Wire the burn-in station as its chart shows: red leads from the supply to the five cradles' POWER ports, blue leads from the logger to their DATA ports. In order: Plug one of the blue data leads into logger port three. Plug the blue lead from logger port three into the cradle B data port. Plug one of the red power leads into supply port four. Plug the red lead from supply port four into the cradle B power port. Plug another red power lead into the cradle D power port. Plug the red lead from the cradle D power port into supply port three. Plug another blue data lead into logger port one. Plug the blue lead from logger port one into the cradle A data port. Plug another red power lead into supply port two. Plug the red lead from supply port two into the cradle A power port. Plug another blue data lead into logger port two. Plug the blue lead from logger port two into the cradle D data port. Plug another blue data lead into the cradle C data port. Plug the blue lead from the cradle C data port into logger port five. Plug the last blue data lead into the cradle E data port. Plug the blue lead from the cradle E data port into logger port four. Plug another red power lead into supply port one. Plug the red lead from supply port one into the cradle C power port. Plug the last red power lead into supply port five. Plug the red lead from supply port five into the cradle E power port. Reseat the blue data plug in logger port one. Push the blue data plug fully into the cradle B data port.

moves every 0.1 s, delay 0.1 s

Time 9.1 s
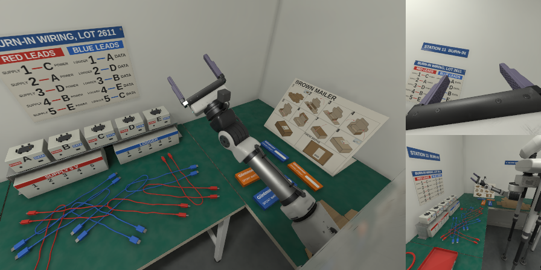C541 R489551380443448564582461542110e572610274 E469541

R482588501472498479500e505503482
R486588493472497479500e505499484
R495588489469496480500e508489485
R509579492467498484500e511473491
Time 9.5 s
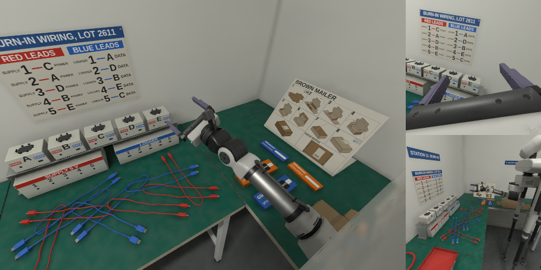C541 R482589379432496573568459561110e574610266 E469541

R520560498470501489500e512462497
R527540503475504493500e511458500
R529527505480506495500e508460501
R529520506482508496500e506460502
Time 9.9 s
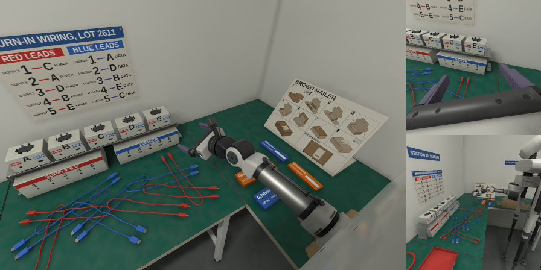C541 R491612378436535569565477572110e579598263 E469541

R529516505484509496500e503463503
R528513504485509497500e502466502
R528510503487508497500e501470502
R526508502488508497500e500472501
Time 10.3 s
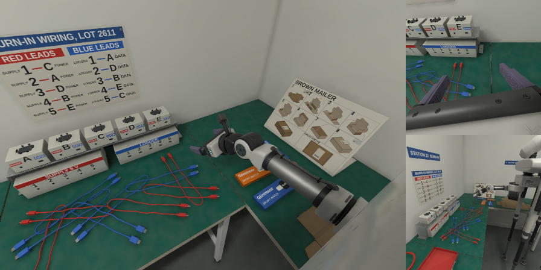C541 R504619380447553566573490567110e580583264 E469541

R524506502490508498500e499474501
R522505501491508498500e498475501
R520503501492507498500e498478500
R518501501494506498500e498482500
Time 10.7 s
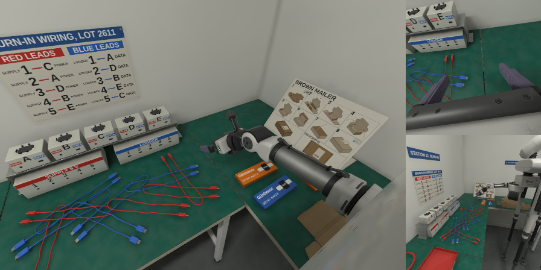C541 R514621381456564563581497559110e580572264 E469541

R515501500495505498500e498484500
R512500500496505499500e498487500
R509500500496504499500e499492500
R507500500e499494500
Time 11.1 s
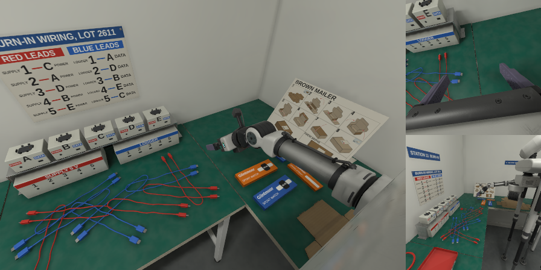C541 R519621381462569562584499554110e579565264 E469541

R505500500499501499500
hold
hold
hold
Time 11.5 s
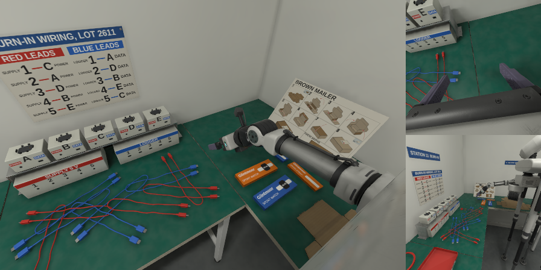C541 R522621381464571561586499552110e579563264 E469541

hold
E504500
E523499
E554497
E588495
E610494
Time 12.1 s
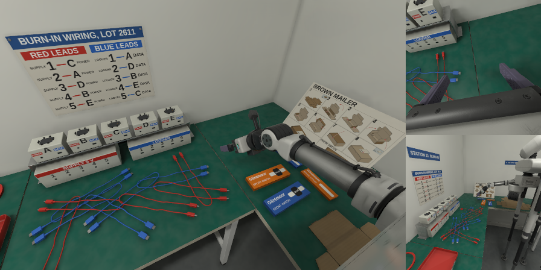C540 R540621377471571565591499541110e583563254 E476540

E616494
E601495
E570497
hold
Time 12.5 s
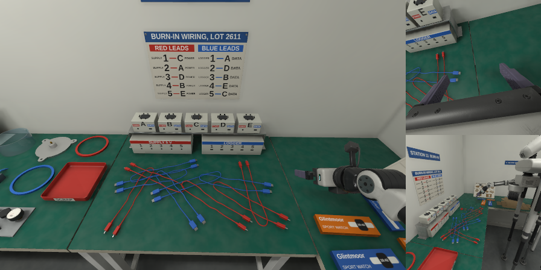C539 R597622349500571571600499501110e586564219 E500539

hold
hold
hold
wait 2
R489501507499504501460
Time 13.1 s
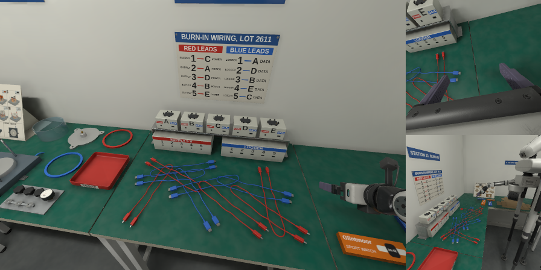C539 R612622335509571570599499487110e584564208 E507539

R477503514499508501460
R465505520498511501460e506487523
R459506523497513501500e511504526
R455506527497516501460e515511536
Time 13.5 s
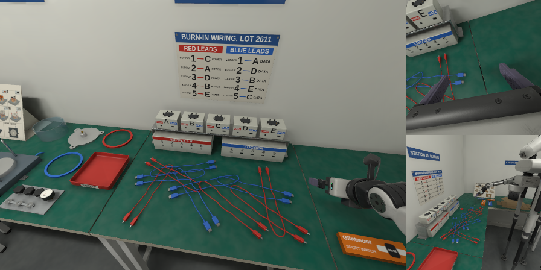C539 R603623340515572568598500478105e585558213 E507539

R452507529498517501460e515510549
R449507530498518501460e514509560
R448507530497518502465e510508571
R448507531497518502500e504508579
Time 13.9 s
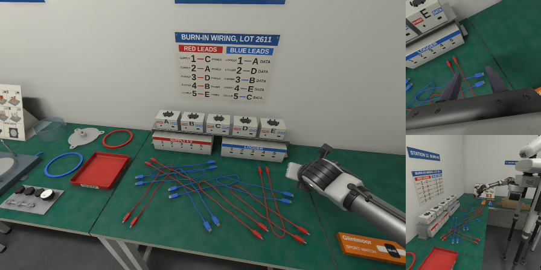C539 R583626352529575559590500456047e591562233 E507539

R448508530497518502500e496506583
R447508530498518502500e488505583
R447508529498518503500e480508581
R448508529497518503500e472511579
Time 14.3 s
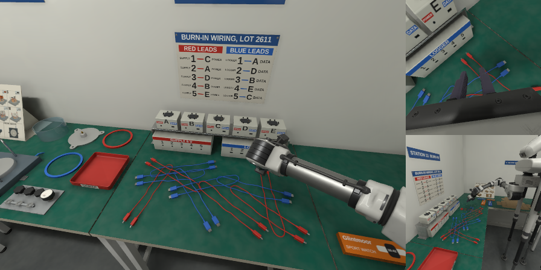C539 R561629365541578547575500434027e590565267 E507539

R448508530497518503500e464503575
R447509530498517503500e458505570
R447510530498517502500e454512564
R448513529498517503500e452517556
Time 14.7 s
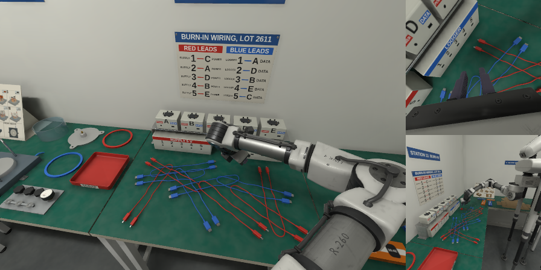C539 R539633378549581533556500417027e576568298 E507539

R449517529499516503500e448518550
R454524526499515503500e449522542
R460530522499513502500
R474532515500508501500
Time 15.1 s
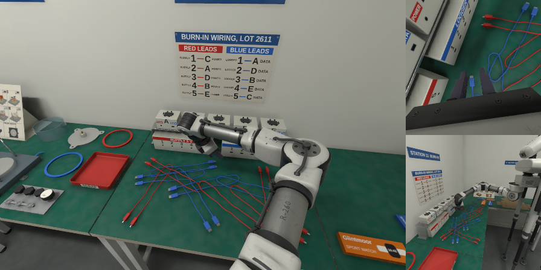C539 R521638388552583520536500407027e555576320 E507539

R488528507
R498517502
R500507500500500501500
hold
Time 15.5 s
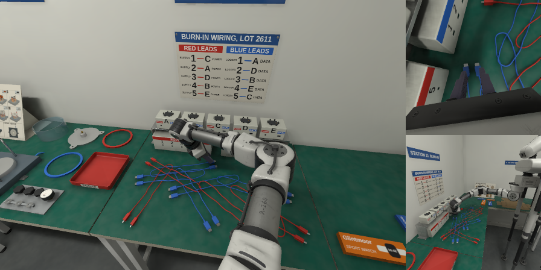C539 R511651394553584514527500404027e546584326 E507539

R500500500
hold
R503505498
R506513496e505503497
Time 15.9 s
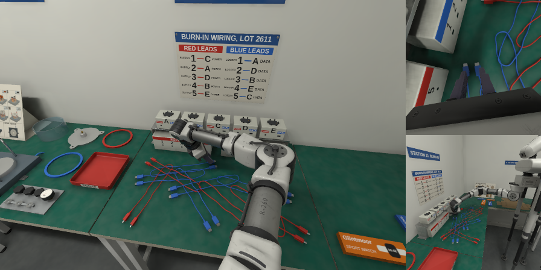C539 R511651394552584514526500404027e546584326 E507539

R507520495e506506496
R505521496
R502520498
R501516500
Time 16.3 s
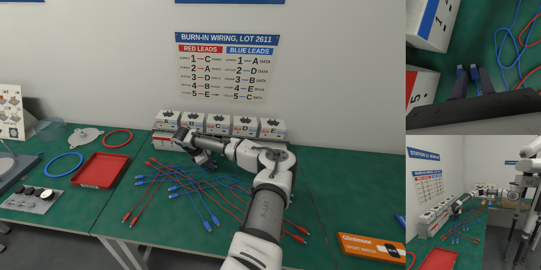C539 R514659392552584514527500404027e548587324 E507539

R500510500
R500504500
hold
hold
R500501500500500500474
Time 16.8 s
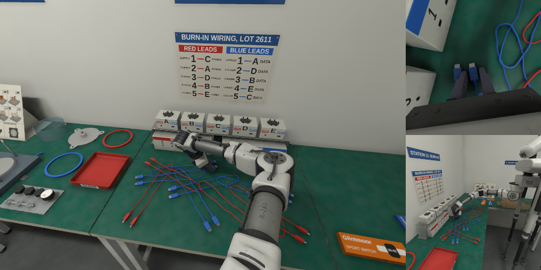C539 R514663392552584514526500404027e547590325 E507539

hold
hold
hold
hold
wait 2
